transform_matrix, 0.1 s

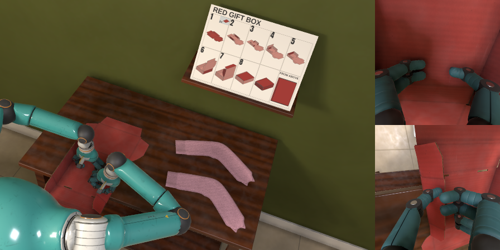R 378 -114 48, 0 26 -97, 0 97 26, 0, tips 0 0 146, 12 11 108, -12 12 108. L 473 0 2, 1 -1 -100, -2 100 -1, 41, tips 0 29 130, 12 -28 131, -12 -29 131. Base. Camera -387 -546 1455, 66 13 -74, 32 -94 13
right matrix: -1.000 -0.005 -0.004 0.378 -0.006 0.966 0.257 -0.114 0.002 0.257 -0.966 0.048; gripper: 0.000; thumb: 0.000 0.000 0.146; index: 0.012 0.011 0.108; middle: -0.012 0.012 0.108
left matrix: -1.000 -0.020 0.006 0.473 -0.020 1.000 -0.012 0.000 -0.006 -0.012 -1.000 0.002; gripper: 0.041; thumb: 0.000 0.029 0.130; index: 0.012 -0.028 0.131; middle: -0.012 -0.029 0.131
base: 0.000 0.000 0.000

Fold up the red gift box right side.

right matrix: -1.000 -0.003 -0.007 0.379 -0.005 0.966 0.257 -0.112 0.006 0.257 -0.966 0.042; thumb: 0.000 -0.002 0.147; index: 0.012 0.012 0.108
left matrix: -1.000 -0.022 0.005 0.473 -0.022 1.000 -0.008 0.001 -0.004 -0.008 -1.000 -0.006; gripper: 0.043; thumb: 0.000 0.030 0.131; index: 0.012 -0.030 0.133
